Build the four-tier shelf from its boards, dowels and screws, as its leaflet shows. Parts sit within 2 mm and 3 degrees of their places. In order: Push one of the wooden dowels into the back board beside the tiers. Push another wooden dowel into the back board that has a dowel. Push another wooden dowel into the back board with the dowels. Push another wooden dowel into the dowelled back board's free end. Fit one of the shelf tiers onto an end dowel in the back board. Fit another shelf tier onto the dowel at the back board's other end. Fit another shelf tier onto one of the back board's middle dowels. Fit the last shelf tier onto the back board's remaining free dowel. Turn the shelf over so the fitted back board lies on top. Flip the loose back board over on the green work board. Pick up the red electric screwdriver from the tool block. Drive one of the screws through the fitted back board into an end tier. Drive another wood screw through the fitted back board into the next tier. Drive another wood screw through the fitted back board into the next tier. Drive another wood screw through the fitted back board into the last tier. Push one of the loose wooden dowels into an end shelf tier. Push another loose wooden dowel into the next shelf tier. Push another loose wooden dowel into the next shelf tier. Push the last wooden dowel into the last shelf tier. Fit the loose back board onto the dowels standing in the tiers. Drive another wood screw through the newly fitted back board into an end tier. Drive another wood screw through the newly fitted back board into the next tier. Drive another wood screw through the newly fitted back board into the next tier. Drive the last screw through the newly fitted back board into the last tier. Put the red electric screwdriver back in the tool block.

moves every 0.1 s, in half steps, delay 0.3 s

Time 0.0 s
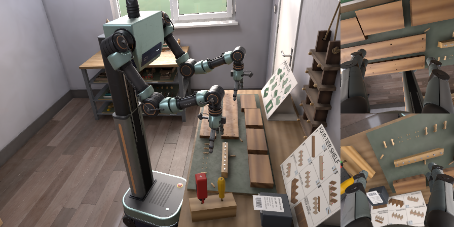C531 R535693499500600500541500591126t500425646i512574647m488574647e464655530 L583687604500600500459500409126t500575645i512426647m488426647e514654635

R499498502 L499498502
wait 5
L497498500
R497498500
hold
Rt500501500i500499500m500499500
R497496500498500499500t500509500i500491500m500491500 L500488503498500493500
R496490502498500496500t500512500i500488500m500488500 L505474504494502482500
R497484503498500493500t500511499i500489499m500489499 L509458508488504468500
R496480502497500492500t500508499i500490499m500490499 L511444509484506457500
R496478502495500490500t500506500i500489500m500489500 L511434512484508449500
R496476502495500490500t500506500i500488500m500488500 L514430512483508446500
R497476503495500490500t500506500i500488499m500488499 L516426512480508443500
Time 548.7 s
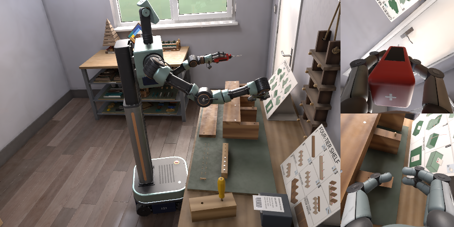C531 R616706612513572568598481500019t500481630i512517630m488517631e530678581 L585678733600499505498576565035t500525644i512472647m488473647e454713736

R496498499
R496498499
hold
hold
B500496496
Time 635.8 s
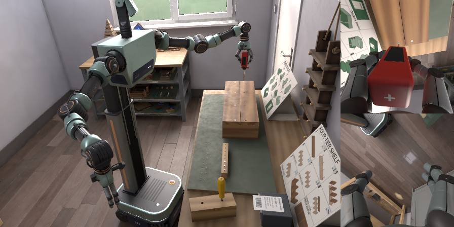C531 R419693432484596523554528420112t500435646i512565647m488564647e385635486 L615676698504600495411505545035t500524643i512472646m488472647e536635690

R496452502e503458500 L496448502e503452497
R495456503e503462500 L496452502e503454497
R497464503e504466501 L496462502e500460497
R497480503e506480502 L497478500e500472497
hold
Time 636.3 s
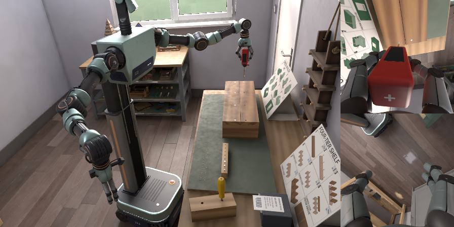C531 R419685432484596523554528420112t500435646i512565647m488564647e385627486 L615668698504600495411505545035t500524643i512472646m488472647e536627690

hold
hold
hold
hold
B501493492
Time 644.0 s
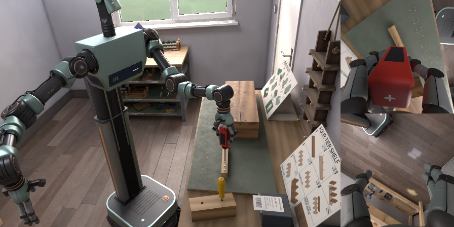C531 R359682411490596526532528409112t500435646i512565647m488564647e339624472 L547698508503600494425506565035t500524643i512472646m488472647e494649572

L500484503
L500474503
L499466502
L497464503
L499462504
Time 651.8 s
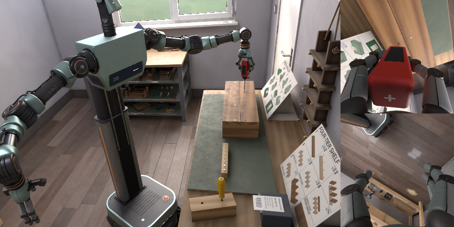C531 R359682411490596526532528409112t500435646i512565647m488564647e340624472 L606675655503600494425506566035t500524644i512472646m488472647e525628664

L499498502
hold
hold
hold
hold
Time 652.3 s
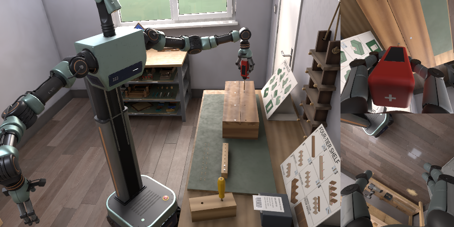C531 R359682411490596526532528409112t500435646i512565647m488564647e340624472 L606675655503600494425506566035t500524644i512472646m488472647e525628664

L497498500
L497502500
L497506500
L497512500
L499518502
L499522502
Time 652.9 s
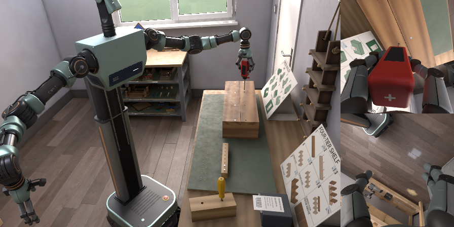C531 R359682411490596526532528409112t500435646i512565647m488564647e340624472 L606675655503600494425506566035t500524644i512472646m488472647e525628664

L499524502
L500528503
L502528504
L500530503
L502530501
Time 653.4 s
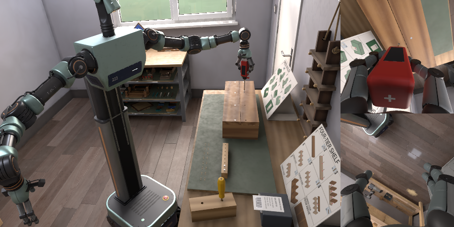C531 R358682411491596526532528409112t500435646i512565647m488564647e340624472 L605676655504600494425507565035t500524643i512472646m488473646e525628664

L502530501
L502532501
hold
hold
hold
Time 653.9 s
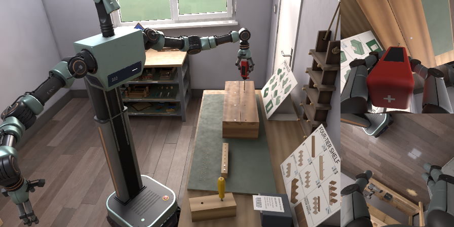C531 R358682411491596526532528409112t500435646i512565647m488564647e340624472 L605676655504600494425507565035t500524643i512472646m488472646e525628664

L500532503
hold
hold
L503530503
L503532503500502503500
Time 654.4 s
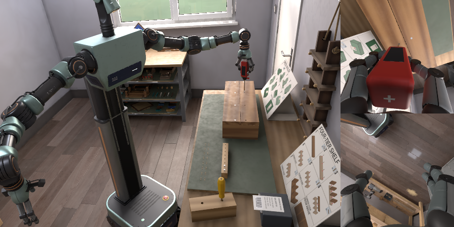C531 R358682411491596526532528409112t500435646i512565647m488564647e340624472 L605677655504600494424507565035t500524643i512472646m488472646e525629664

hold
hold
hold
L502532501
hold
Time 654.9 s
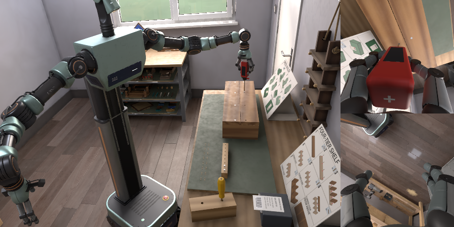C531 R358682411491596526532528409112t500435646i512565647m488564647e340624472 L605677655504600495425507565035t500524643i512472646m488473646e525629664

L500532503
hold
hold
L502532501
hold
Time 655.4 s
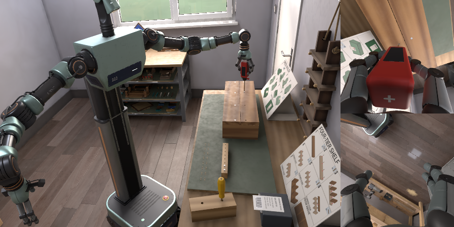C531 R358682411491596526532528409112t500435646i512565647m488564647e340624472 L605678655504600495424507565035t500524643i512472646m488473646e525629664

hold
L500532503
hold
L502532504
hold
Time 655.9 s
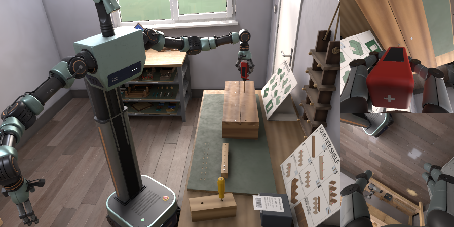C531 R358682411491596526532528409112t500435646i512565647m488564647e340624472 L605678655504600495424507565035t500524643i512472646m488473646e525629664

L502532501
hold
hold
L500532503
hold
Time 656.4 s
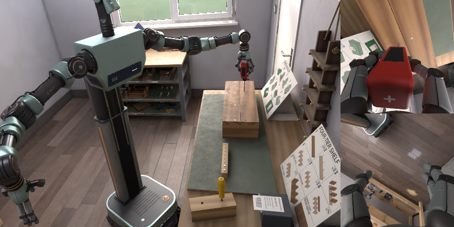C531 R358682411491596526532528409112t500435646i512565647m488564647e340624472 L605679655504600495424507565035t500524643i512472646m488473646e525629664

L502532504
hold
L502532501
hold
L500532503
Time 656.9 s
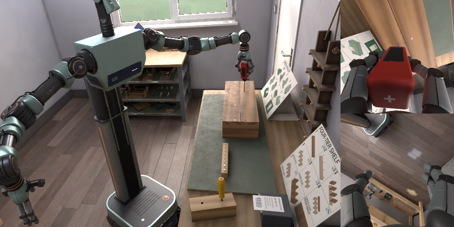C531 R358682411491596526532528409112t500435646i512565647m488564647e340624472 L605679655504600495424507565035t500524643i512472646m488473646e525629664

hold
L502532504
hold
L502532501
hold
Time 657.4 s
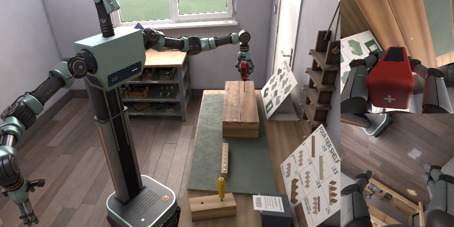C531 R358682411491596526532528409112t500435646i512565647m488564647e340624472 L605679655504600495424507565035t500524643i512472646m488473646e525630664

L500532503
hold
L500532503
hold
L503534503
